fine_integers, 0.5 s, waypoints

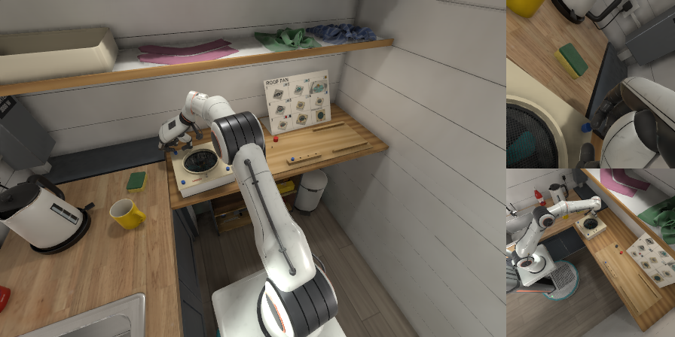R 819 168 87, 28 -3 -96, 15 99 1, 13, tips 25 41 154, 25 90 153, 9 62 105, -14 57 94, -30 56 85. Camera 14 125 725, 63 -27 -73, -40 -92 0
81902,16783,8658,2181,28426,-185,1326,2453,4103,15406,2518,8952,15270,883,6167,10516,-1423,5695,9397,-3009,5561,8458

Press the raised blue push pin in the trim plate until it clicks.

81648,16533,6996,2048,28539,-440,1593,2460,4112,15406,2347,9524,16038,875,6193,10557,-1436,5748,9361,-2966,5567,8475
